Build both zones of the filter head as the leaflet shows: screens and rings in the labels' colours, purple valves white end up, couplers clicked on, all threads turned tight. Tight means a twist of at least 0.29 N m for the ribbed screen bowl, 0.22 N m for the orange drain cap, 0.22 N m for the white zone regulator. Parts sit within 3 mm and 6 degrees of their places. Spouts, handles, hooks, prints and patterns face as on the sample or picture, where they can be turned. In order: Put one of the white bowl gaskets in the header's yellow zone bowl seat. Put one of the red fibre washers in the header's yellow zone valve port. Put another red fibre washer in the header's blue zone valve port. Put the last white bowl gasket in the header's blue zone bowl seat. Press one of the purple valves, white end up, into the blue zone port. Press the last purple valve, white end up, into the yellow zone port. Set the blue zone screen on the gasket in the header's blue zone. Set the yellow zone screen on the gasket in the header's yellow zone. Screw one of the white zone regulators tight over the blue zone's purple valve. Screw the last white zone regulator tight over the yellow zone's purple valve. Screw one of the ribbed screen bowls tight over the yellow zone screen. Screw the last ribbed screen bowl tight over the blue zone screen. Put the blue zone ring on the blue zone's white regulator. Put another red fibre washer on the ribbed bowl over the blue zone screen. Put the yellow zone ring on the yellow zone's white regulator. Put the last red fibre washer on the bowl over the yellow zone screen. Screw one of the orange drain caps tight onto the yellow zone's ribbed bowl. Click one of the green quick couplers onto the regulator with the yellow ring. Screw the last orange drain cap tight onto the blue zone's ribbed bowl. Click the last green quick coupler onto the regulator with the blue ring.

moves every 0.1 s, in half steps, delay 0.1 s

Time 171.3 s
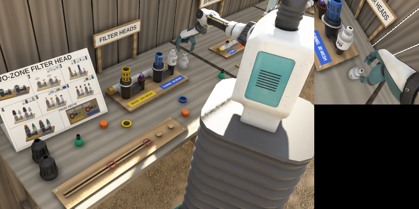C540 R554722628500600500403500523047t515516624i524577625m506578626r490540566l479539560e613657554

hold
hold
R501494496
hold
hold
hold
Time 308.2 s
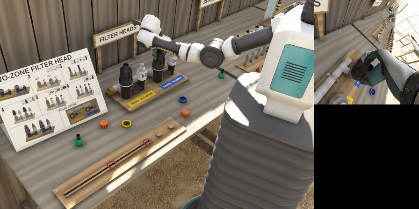C540 R519706586500600499550501587057t514510625i524581626m507583625r490542556l478541552e575668519

R502496498502394500500t501501500m500499500r500498507l500499504
R502498498502392500500t501502500r500499504
R502498498500390500500r500501503l500500502
R501496496500392500500r500500502
R499496496500392502500r500500502l501500502
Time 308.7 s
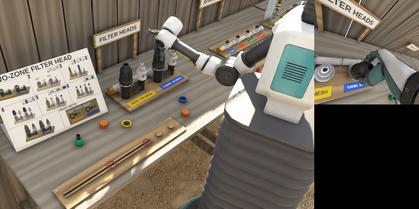C540 R519706586501600499465501594057t514510625i524582625m507583625r490541563l478540556e590680518

R499496496498392502500
R502496498498392500500r500500502
R503496497500392500500l500499501
R502496498498392500500r500499501
R502496498498392500500
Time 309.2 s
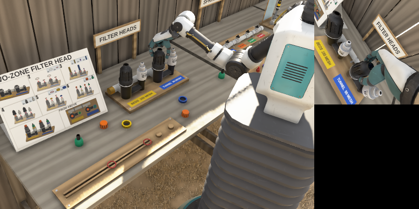C540 R519706586501600501402501521057t514511625i524582625m507583625r490541566l478540558e602679535

R502496498498396500500l501500501
R502494498498398500500
R503494495498416500500
R503494495498438500500
R503496495500452500500
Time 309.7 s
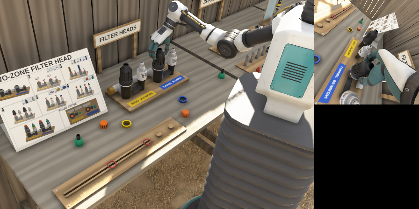C540 R519706586500600501424501435057t514511625i524582625m507583625r490540566l479539560e591663548

R503494497500458500500
R502494498500458500500
R501494496500470500500
hold
hold
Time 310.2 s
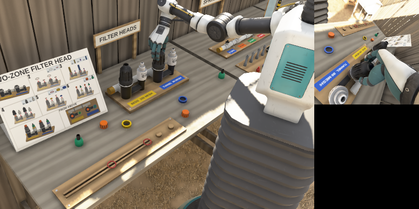C540 R519706586500600500454500411057t514511625i524582625m507583625r490540566l479539560e578647550

R505496497502504500500t501502500i500498500m500497500
R505496497502510500500t501505500i500495500m500495500
R505498495500514500500m500495500
R503496495500518500500t500504500i500495500m500500499
R502496498500534500500t500504500i500501500m500501500
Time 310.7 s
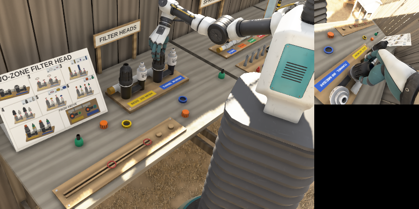C540 R519706586500600500450500414051t515514625i524579626m507581626r490540566l479539560e581651549

R502498500500552500500t500505499i499497499m500496499
R502496498500562500500t501516497i498491498m499489498r500500498l500500498
R502496498500574500500t502525494i498484497m499483496r500500497
R500498498500590500500t503527493i498483497m499482495l501500497
R500496500502600500500t503528493i498482497m500482495r500500497
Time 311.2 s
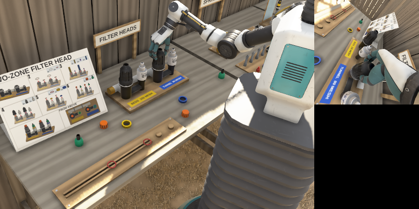C540 R519706585501600500415501447047t515518624i524578625m506581625r490540564l479539558e595667546

R500496500502606500500m500482496r500500497l501501498
R500498502502608500500t501527493l500500498
R500498502502608500500t501528493i498483497r500500497l500500498
R502498502502610500500
R502498502502610500500r500501497l500501498
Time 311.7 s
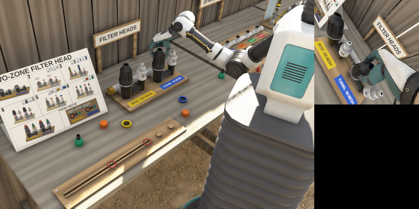C540 R519706585500600499412501548046t517518624i525578625m507579625r490540560l479540555e599682527

R503498503502610498500
R505498503502610498500
R504498501502608498500t498530492m499485496r500501498l500501498
R504498501502610498500
R504498501502608498500
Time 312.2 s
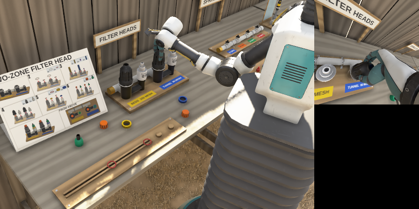C540 R518706586499600498484501599046t518517625i525577625m507578625r490541558l478541553e587678517

R506498501500604498500i498486497r499501499
R506496499500594498500
R506496499499576496500
R506496499499560496500
R507496496500554498500
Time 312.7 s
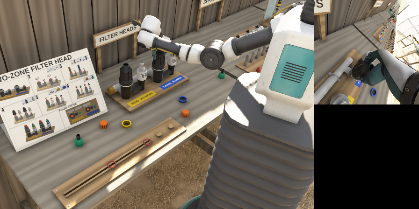C540 R518707586499600500565501576046t515516624i525576625m506578625r490542556l478542551e569661522

R507496496500546498500
R507496496500526498500
hold
hold
R503496495500500500500
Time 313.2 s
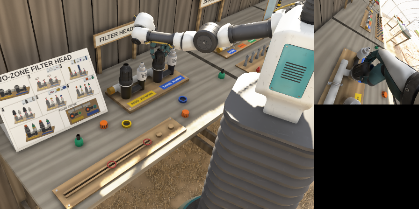C540 R518707586499600501585501552046t514516624i525575625m506578625r490542556l478542551e562648526

hold
Rt503531492i498487498r500501500
hold
R501496496500500500500
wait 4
R505496497498490498500t502517497i499492499m500491498
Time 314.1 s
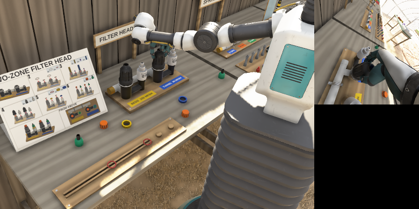C540 R518707586498600501585501552046t514516624i524576625m506578625r490543556l478542551e562647526

R507496494497478497500t500502500i500499500m500499500
R505496495500460498500t499498500i500502500m500502500
R505496495500442498500t498497500i500504500m500504500
R505498495502430498500t498495500i500505500m500506500r500499502l500499501
R503498497502420500500m500503500
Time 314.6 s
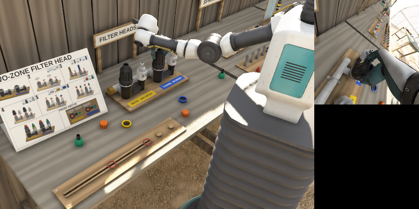C540 R518706586500600499568501574052t515513625i524578625m506580625r490543556l478542551e568660522

R501498496500408500500t499499500m501500500r500498506l501498505
R501496496500400500500t500501500i499501500m500498500r500499504l501499504
R501496496500400500500t501502500i499500500
R502496498502398500500r500500502l500500502
R502496498502400500500r500500502
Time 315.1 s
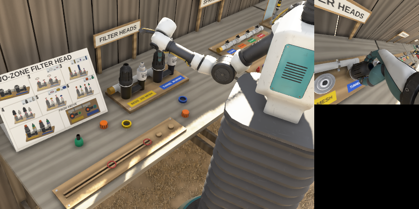C540 R519707586501600499490501600057t514511625i524582626m506582625r490541562l478540556e585678516

R502496498500400500500r500500502l500500502
R501496496500398500500r500500502
R501496496500400500500r500500502l501500502
R501496496498398500500
R503496495498400500500r500500501
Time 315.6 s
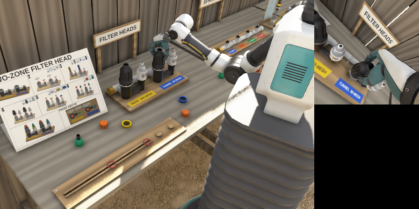C540 R519707586501600501414500552056t515511625i524582626m506582626r490541565l478539558e600682527

R503496497498400500500r500499501
R503496497498400500500
R503496497498400500500
R503496497498406500500
R503494497498412500500
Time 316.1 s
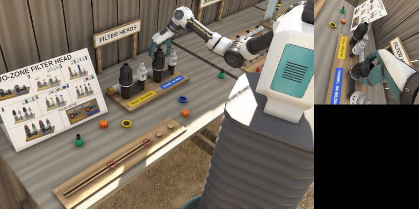C540 R519707585500600502407500463056t515511625i523582626m506582626r490540566l479539559e599671544

R503492495500438500500
R501492496500472500500
hold
R503496497
Rt500502500i500498500m500497500
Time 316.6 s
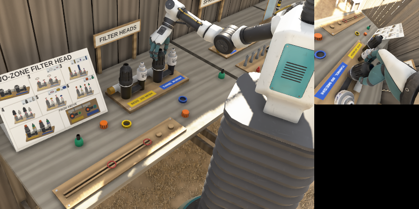C540 R519706585499600500433500426056t515511625i523582626m506582626r490540566l479539559e588660548

R502498498500504500500t500505500i500495500m500495500
R500498498500510500500m500495500
R502496500500514500500t500504500i500495500m500501500
R502496500500514500500t500501500i500499500m500499500
R502498500502538500500t501512498i499494499m500492498r500500498l500500499
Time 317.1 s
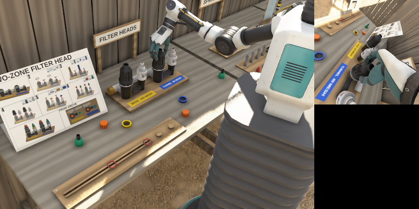C540 R519706585499600500429500430050t515515625i524578626m506580626r490540566l479539559e590662548

R500498500502572500500t502523495i499488498m500486496r500500497l500500497
R502498498500594500500t503529493i498484497m499483495
R502498500500604500500t502528493r500500497
R500498500502610500500t502528493i498483497m499482496r500500497l501501498
R500498500502612500500i498482497l501501498
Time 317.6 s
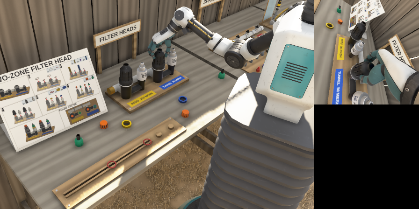C540 R519706585500600500401500486046t516518624i524578625m506580625r490540563l479539557e602675541

R502498502502614500500r500500497l501501498
R502498502502614500500l500500498
R504498501502612498500t500529492m500483495r500501497l500500498
R504498501502612498500
R504498501502614498500t499529492r500501498l500501498
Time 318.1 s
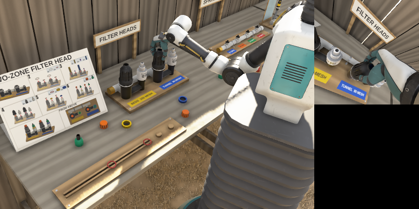C540 R518707585500600500438500578046t517517624i524577626m506579626r490540559l479540553e595682521

R506498501502614498500
R509498502499614496500t506530492i497486497r500501499
R505496497500482500500t516530493m497481495l500501499
Rt525530494r500501499
Rt524532493i496491498r499501499
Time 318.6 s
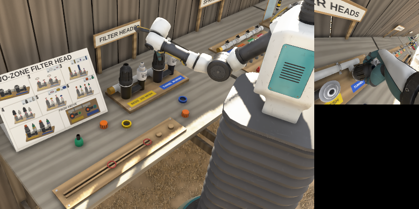C540 R517707586499600500494500600045t506516623i526573625m508579625r490541557l478542551e586678516

Rt515532492i496487497m498482495r499501499
hold
Rt509524495i497489498m498486497r500501500
R503496497500496500500t504508499i499496499m500495499r501500500
R503494497500490500500t501499500i501501500m501501500
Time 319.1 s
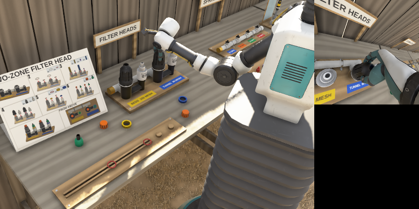C540 R517706585499600500485500599046t511517624i525575626m507579626r490542556l478542551e586678516

Rt501497500i501503500m501503500r500499500
Rt500495500i500505500m500505500
Rt501490500i499510500m499510500r499500503l500498503
Rt502493500i498508500m499505500r500499504l500499504
Rt502497500i498504500m499500500r500499507l501498506
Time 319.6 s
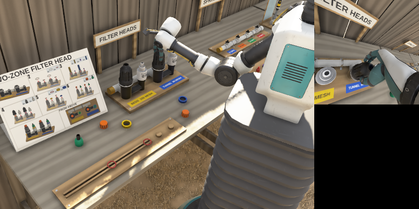C540 R518706585499600500480500598058t513511624i526582626m508585626r490542557l478542551e587679516

Rl501499503
Rl500500502
Rt501501500r500500502l500500502
R500498498r500500502
R497498497r500500502
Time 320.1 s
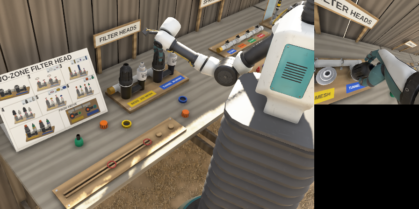C540 R518706585499600500480500598063t515508624i524586626m507586626r490541564l478540557e586679516

Rl500500501
hold
R502496498
Rl501499501
R503478497t500504500i500499500m500498499
R503446495t500510500i499496500m500495499r500500499l501500499
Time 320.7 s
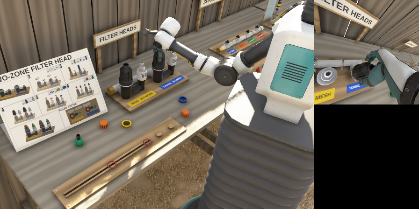C540 R517706585499600499480500598063t515508624i524586626m507586626r490541566l478539559e586678516

R514424482502488500500t500505500i500498500m500498499r500499500l501500500
R536426459502468498500t500498500m500501500r500500501
R558450440500454498500i500501500r500500501l500500501
R570484427500444498500
R570524427500438498500
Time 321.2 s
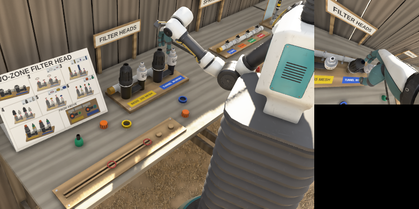C540 R526691576500600500457500590059t515511624i524584626m507584625r490540566l479539560e590681513

R560556437500438498500
R550578448500438498500
R540592458500438500500
R534598461498438500500
R533598464498438500500
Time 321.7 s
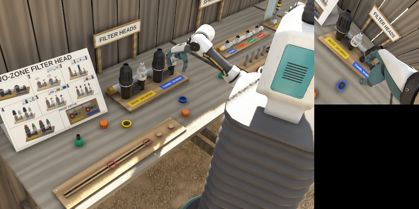C540 R540710562501600501415500552060t515510624i523584626m507584625r490540566l479539560e617692507

R533598466500438500500
R533600466500440500500
R530590469498446500500
R524574472498454500500
R516550482500466500500
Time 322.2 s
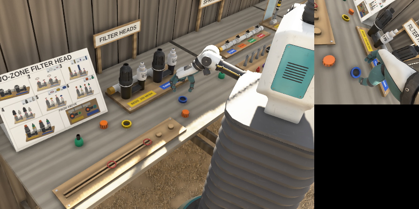C540 R549735554500600501400500501060t515510624i523584626m507584625r490540566l479539560e638693511

R506522490
hold
R500498498
hold
R500506498t500504500i500499500m500499500
R500518498t501514499i500494499m500494499r500500498l500500498
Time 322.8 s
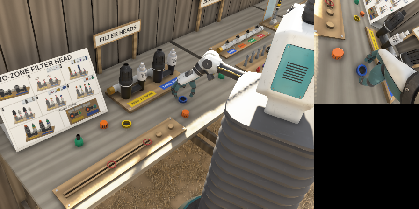C540 R550740552500600501401500490060t515510624i523584626m507584625r490540566l479539560e640692513

R500524498t500505500i500498500m500498500r500500499l500500499
R500520498t501515498i500492499m500492499r500500498l500500498
R498510498t499494501i500501501m500500501r500500501l500500501
Ri500501500
R500498498t499490501
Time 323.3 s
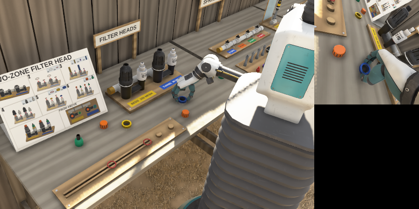C540 R550745552500600501400500490041t516522624i523578625m507578625r490540565l478539558e639692512

Rt500496500
hold
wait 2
R498498500
hold
hold
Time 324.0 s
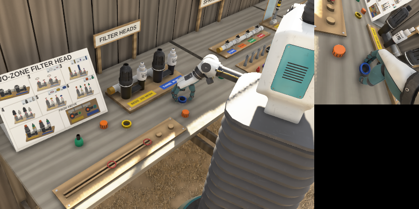C540 R550745552500600501400500490053t515513625i524581625m507580625r490540566l478539559e639692512

R498498498
hold
Rt500506500i500495500m500495500
R497498497
R495500495i500495500m500495500
Rt500505500i500495500m500495500
Rt500504500i500495500m500495500
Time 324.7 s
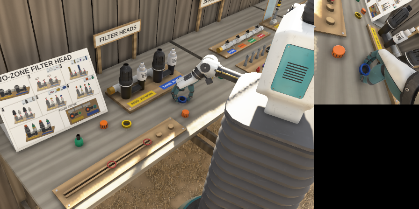C540 R550746552500600501400500490042t515518625i523576625m507575625r490540566l478539559e638693511

Rt500504500i500495500m500494500
Rt500499500i500495500m500500499
Rt500502499i500499500m500498499
Rt501509499i500499500m500496499r500500499l501500499
Rt501515497i500497499m500494498r500500497l501500497
Rt501513498m500494499
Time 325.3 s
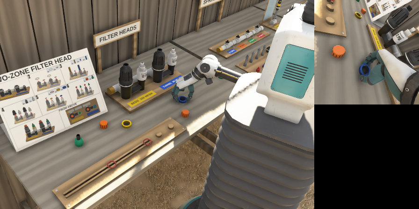C540 R550746552500600501400500490038t515519625i524571626m507572625r490540566l479539559e638693511

R498492500i499495499m499493498r500500497
R497462505i499494499r500500497l501500498
R494428512t500512498l501500498
R492408527r500500497l500500498
R487402544r500500497l500500498
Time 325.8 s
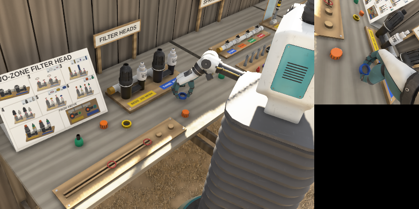C540 R549738553500600501400500490036t515521624i524571625m506572625r490540561l479539555e639692514

R481404560t500513498m500492498l500500498
R479412568r500501497l500501498
R477420579t500514497
R474430586l500501499
R474438592i499494499r499501499l500501499
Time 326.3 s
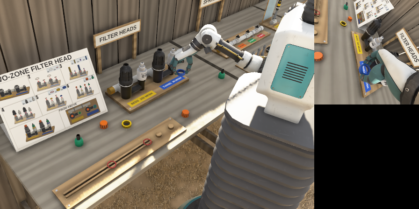C540 R545715570500600501400501490036t515521625i524571625m506572625r490541557l479540552e635685535

R474442594t501515497
R474446594i499493499m500491498r499502499l500501499
R474450592
R478474575m500491497
R483498553
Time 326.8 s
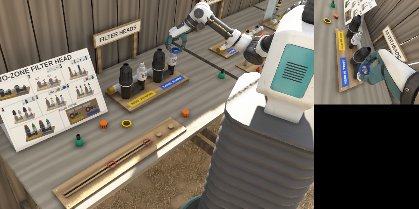C540 R538700595500600500401501490036t515521624i523571626m506572626r490543556l478542551e621672552

R493506524
hold
R502496498
hold
hold
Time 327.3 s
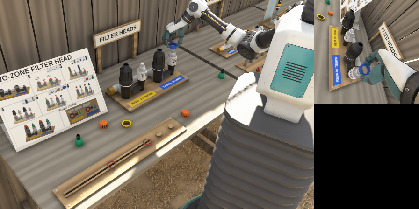C540 R535701603500600501400501490036t515521625i523571626m506572625r490543556l478542551e616669554

R503504495
R505510495
R505516495
R503520495
R503522495
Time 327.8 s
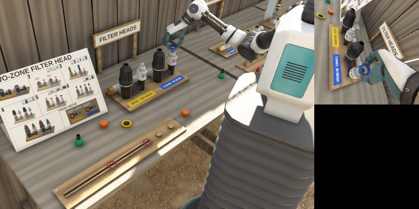C540 R536703603500600501400500490036t515521625i523571626m506572625r490543556l478542551e617670554

R502522498498500502500
R502522498
R502522498
R499518496
R499514496
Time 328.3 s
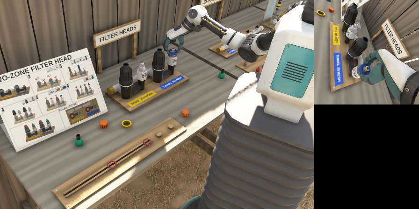C540 R536710602499600500401499490036t515521625i523571626m506572625r490543556l478542551e617671552

R502506498
hold
R502496498
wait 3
Rt499515497i499493498
R501494496
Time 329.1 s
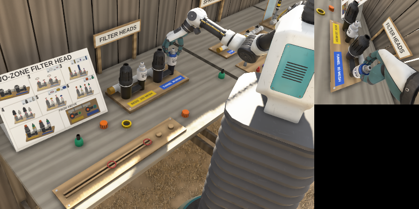C540 R536712602499600500400499490036t515521625i523571626m506572625r490543556l478542551e616672552

hold
hold
hold
R502496498t501508499i500497500m500496499
R502494498t501500500i500500501m500499500
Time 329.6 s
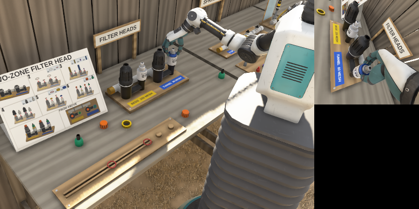C540 R536712602499600500400499490036t514520625i523570625m506572625r490543556l478542551e617672552

Rt500498500i500502500m500502500
Rt500496500i500504500m500504500
Rt500494499i500508499m500507499r500499502l500499501
Rt500495500m500506500r501497503l501497503
Rt501497500m500503500r500498506l500499504
